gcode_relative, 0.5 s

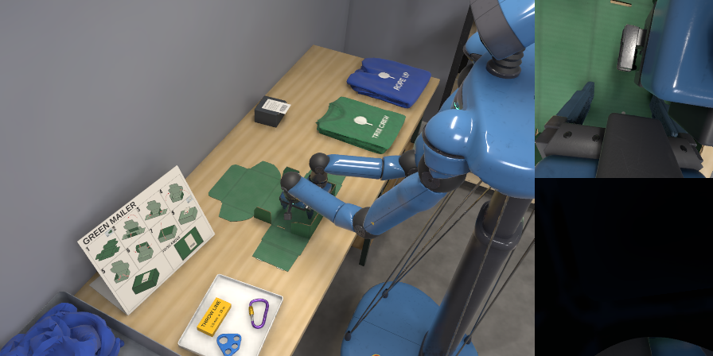R 483 -52 795, -1 0 -100, 100 -1 -1, 94. L 531 5 805, 0 -34 -94, -100 1 0, 94. Base. Camera 38 1212 2230, 33 -64 -70, -89 -47 1

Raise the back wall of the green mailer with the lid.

T1 G91 G1 X0.0 Y0.0 Z0.0 A0.0 B0.0 C0.0 S94.0
T2 G91 G1 X85.7 Y52.8 Z16.7 A13.3 B-4.0 C0.2 S94.0
